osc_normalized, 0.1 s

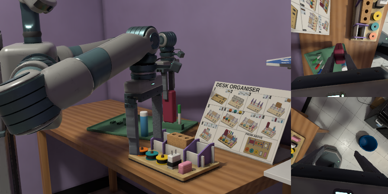R 349 -481 971, 0 0 -100, -63 -78 0, 128. L 614 216 940, 1 0 -100, -79 -61 0, 37. Base. Camera 158 -1353 1269, 21 96 -20, 97 -22 -4

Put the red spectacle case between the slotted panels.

[0.000, 0.000, 0.000, 0.000, 0.000, 0.000, -1.00, -0.054, -0.119, 0.038, 0.003, -0.004, -0.044, 0.60, 0.000, 0.000, 0.000]
